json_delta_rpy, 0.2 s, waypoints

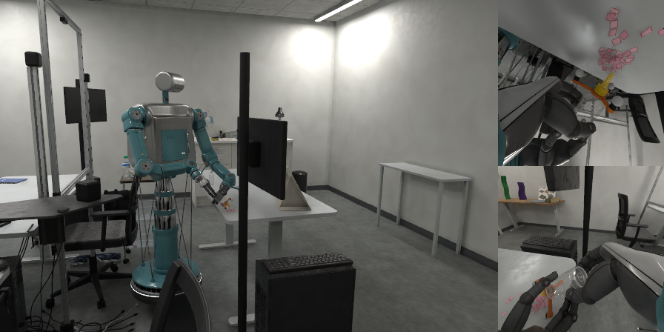R 422 36 115, 41 48 -78, 74 -68 -3, 40, tips 16 18 124, 23 74 126, 6 73 125. L 436 69 87, 64 -76 11, 45 49 75, 42, tips 15 -18 124, 24 -75 125, 7 -75 125. Base. Camera 1846 -1386 626, -62 76 -17, 77 63 1

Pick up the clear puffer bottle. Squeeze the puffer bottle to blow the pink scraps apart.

{"right": {"position": {"x": -9.8, "y": 3.5, "z": 0.6}, "rotation": {"roll": 0.1, "pitch": 0.3, "yaw": -6.7}, "grip": 0.39, "thumb": {"thumb_x": 0.1, "thumb_y": 2.0, "thumb_z": 0.0}, "index": {"index_x": -0.2, "index_y": -0.3, "index_z": 0.0}, "middle": {"middle_x": 0.0, "middle_y": -0.5, "middle_z": -0.3}}, "left": {"position": {"x": -5.8, "y": 0.8, "z": 0.2}, "rotation": {"roll": 0.0, "pitch": 0.1, "yaw": -6.7}, "grip": 0.41, "thumb": {"thumb_x": 0.0, "thumb_y": -3.0, "thumb_z": -0.5}, "index": {"index_x": 0.0, "index_y": -0.7, "index_z": 0.0}, "middle": {"middle_x": -0.5, "middle_y": -0.2, "middle_z": -0.6}}, "base": {"forward": -0.1, "left": 0.0, "turn_left": 0.0}}
